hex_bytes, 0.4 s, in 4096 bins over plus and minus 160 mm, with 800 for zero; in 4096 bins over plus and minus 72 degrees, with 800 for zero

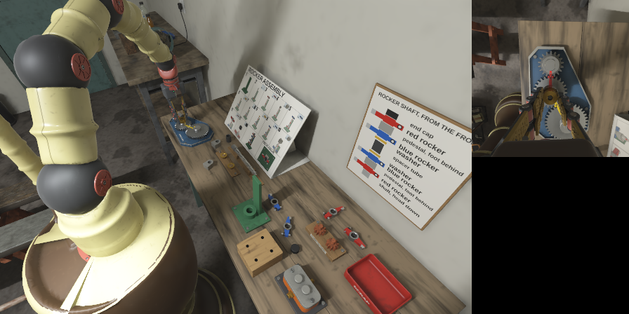R -311 678 977, 0 100 0, 86 0 51, 28. Base. Camera 750, -5 70 71, 100 7 0

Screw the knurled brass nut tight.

7FC801802801800D08E21800800800
